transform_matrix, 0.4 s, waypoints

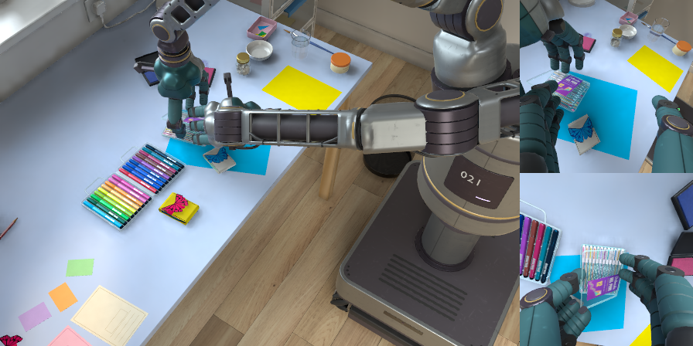R 370 -803 788, -6 -2 -100, -91 -40 7, 73, tips 0 -61 232, 37 40 235, 0 40 235, -37 67 235. L 345 -640 841, -58 -40 -70, -64 76 9, 202, tips 0 119 232, 37 -117 235, 0 -118 234, -37 -117 235. Camera 1216 7 2005, -51 -33 -79, -56 83 1
right matrix: 0.404 -0.913 -0.063 0.370 -0.915 -0.403 -0.024 -0.803 -0.003 0.067 -0.998 0.788; gripper: 0.073; thumb: 0.000 -0.061 0.232; index: 0.037 0.040 0.235; middle: 0.000 0.040 0.235; ring: -0.037 0.067 0.235
left matrix: -0.498 -0.641 -0.584 0.345 -0.505 0.762 -0.405 -0.640 0.704 0.093 -0.704 0.841; gripper: 0.202; thumb: 0.000 0.119 0.232; index: 0.037 -0.117 0.235; middle: 0.000 -0.118 0.234; ring: -0.037 -0.117 0.235

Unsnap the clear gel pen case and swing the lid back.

right matrix: 0.402 -0.908 -0.114 0.358 -0.915 -0.400 -0.042 -0.808 -0.008 0.121 -0.993 0.812; gripper: 0.059; thumb: 0.000 -0.048 0.231; index: 0.037 0.038 0.234; middle: 0.000 0.038 0.234; ring: -0.037 0.060 0.235
left matrix: -0.497 -0.640 -0.586 0.395 -0.507 0.762 -0.402 -0.602 0.704 0.097 -0.703 0.888; thumb: 0.000 0.120 0.232; index: 0.037 -0.117 0.234; middle: 0.000 -0.117 0.234
